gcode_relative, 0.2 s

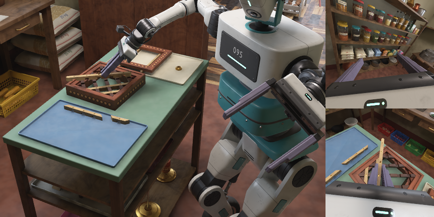R 419 -521 109, 65 -19 -73, -28 -96 0, 13. L 424 424 440, 95 8 -29, 20 -88 44, 128. Base. Camera 885 931 967, -38 -73 -57, -89 45 1

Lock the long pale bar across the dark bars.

T1 G91 G1 X-26.9 Y-25.2 Z-12.2 A0.3 B-0.2 C4.3 S0.0
